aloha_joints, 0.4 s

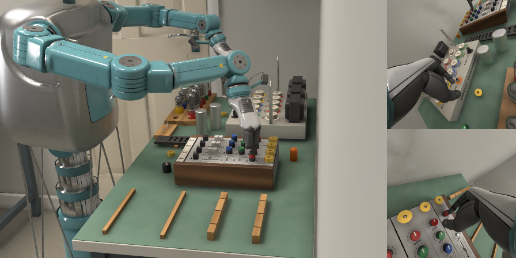R joints 83 17 -78 57 48 -96 105, 632 -210 103, -5 15 -99, 39 -91 -16, 9, tips 15 28 124, 16 60 123, 6 44 75. L joints 66 76 -65 109 84 -50 -4, 483 331 132, 0 0 -100, -82 57 0, 12, tips 15 -28 124, 15 -66 125, 7 -44 74. Torso joints 306. Base. Camera 796 -1454 643, -23 91 -36, 97 22 -6
[1.153, 1.319, -1.135, 1.902, 1.461, -0.878, -0.069, 0.12, 0.015, -0.028, 0.124, 0.015, -0.066, 0.125, 0.007, -0.044, 0.074, 1.457, 0.298, -1.362, 0.998, 0.829, -1.679, 1.827, 0.09, 0.015, 0.028, 0.124, 0.016, 0.060, 0.123, 0.006, 0.044, 0.075, 0.306, 0.000, 0.000, 0.000]

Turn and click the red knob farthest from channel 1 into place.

[1.155, 1.318, -1.134, 1.903, 1.461, -0.881, -0.067, 0.13, 0.015, -0.028, 0.124, 0.015, -0.066, 0.125, 0.007, -0.044, 0.074, 1.468, 0.301, -1.363, 1.006, 0.856, -1.695, 1.820, 0.16, 0.015, 0.028, 0.124, 0.014, 0.074, 0.127, 0.006, 0.044, 0.075, 0.306, 0.000, 0.000, 0.000]
